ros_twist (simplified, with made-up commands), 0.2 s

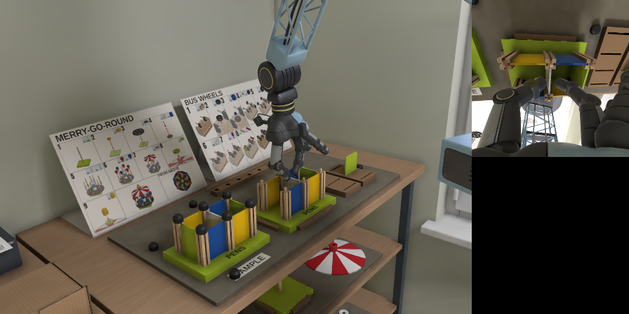R 636 269 132, 3 -12 -99, 38 -92 13, 15, tips 0 -20 175, 30 125 156, 0 18 178, -30 126 156. Camera -377 849 627, 86 -36 -36, -40 -91 -5

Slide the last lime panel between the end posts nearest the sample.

twist: {linear: {x: 0.010, y: -0.036, z: 0.073}, angular: {x: 0.01, y: -0.01, z: 0.22}}
gripper: {position: 0.017}
thumb: {thumb_x: 0.000, thumb_y: 0.000, thumb_z: 0.000}
index: {index_x: 0.000, index_y: 0.000, index_z: 0.000}
middle: {middle_x: 0.000, middle_y: 0.000, middle_z: 0.000}
ring: {ring_x: 0.000, ring_y: 0.000, ring_z: 0.000}
